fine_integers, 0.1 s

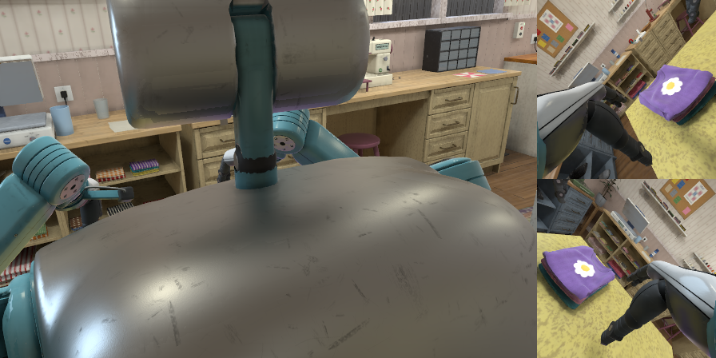R 510 -145 192, 22 0 -98, 96 19 22, 96, tips 15 -12 123, 21 106 124, 4 106 125. L 510 131 192, 22 0 -98, -96 18 -22, 96, tips 15 12 123, 21 -105 124, 4 -106 125. Base. Camera -214 147 547, 83 -41 -38, -46 -89 -5
50986,-14547,19195,18909,22830,2167,9600,1488,-1223,12289,2121,10568,12419,382,10612,12490,51043,13118,19179,-18954,22789,-2101,9600,1514,1207,12302,2136,-10533,12437,384,-10618,12538,0,0,0

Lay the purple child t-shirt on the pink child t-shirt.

50570,-15536,19901,19021,22554,2332,9600,1493,-1249,12281,2112,10537,12365,388,10635,12487,50678,14179,19882,-19092,22555,-2139,9600,1517,1228,12350,2130,-10558,12437,393,-10677,12523,1,-4,0
